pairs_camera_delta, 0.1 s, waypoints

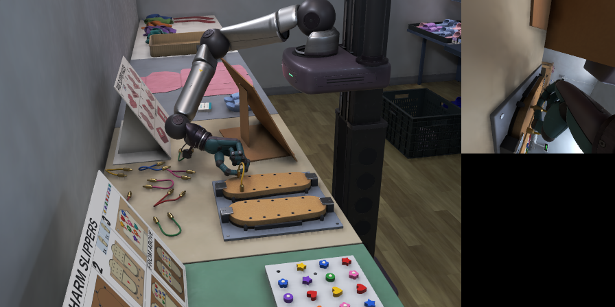R 29 61 1405, 43 77 -47, 88 -25 40, 0, tips 16 35 106, 19 55 108, 7 45 63, -10 42 56, -22 41 51. Base. Camera 689, -4 -91 -42

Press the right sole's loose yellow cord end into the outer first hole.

position x=-1 y=+4 z=+1 rotation rx=+0.1 ry=+0.1 rz=+0.1 grip=-1 thumb thumb_x=+3 thumb_y=+15 thumb_z=-9 index index_x=+4 index_y=-15 index_z=-10 middle middle_x=+0 middle_y=+0 middle_z=+0 ring ring_x=+0 ring_y=+0 ring_z=+0 little little_x=+1 little_y=-1 little_z=+1 | base forward=+0 left=+0 turn_left=+0.0
